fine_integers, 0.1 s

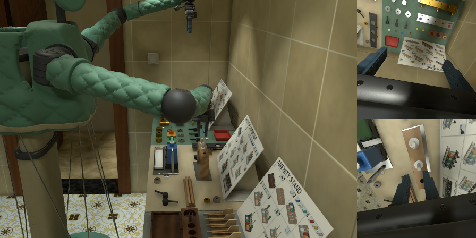R 704 -11 215, 0 0 -100, 100 0 0, 26. L 674 619 664, 0 0 -100, 0 100 0, 110. Base. Camera 516 -1447 835, 4 93 -35, 100 -4 1
70421,-1098,21475,-22220,-22200,60,2571,67351,61885,66369,2,-31398,11,11000,0,0,0

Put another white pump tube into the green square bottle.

71026,-1245,20545,-22246,-22241,-29,2571,67296,61907,66386,2,-31400,31,11000,1,-7,-1
